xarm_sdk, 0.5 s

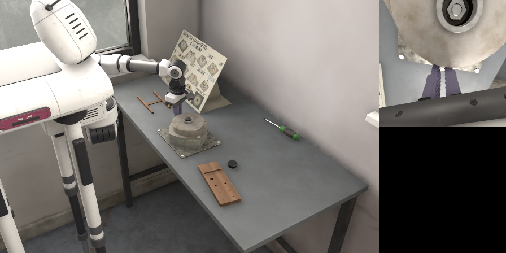R 620 105 71, 0 0 -100, -92 -40 0, 9. Base. Camera -118 -1211 1065, 42 70 -57, 85 -52 0
arm.set_servo_cartesian([619.7, 104.8, 70.8, -179.9, 0.2, -66.3])
arm.set_gripper_position(73)
base.move(0.0, 0.0, 0.0)

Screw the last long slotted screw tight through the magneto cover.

arm.set_servo_cartesian([625.3, 104.4, 70.6, -180.0, 0.1, -126.7])
arm.set_gripper_position(3)
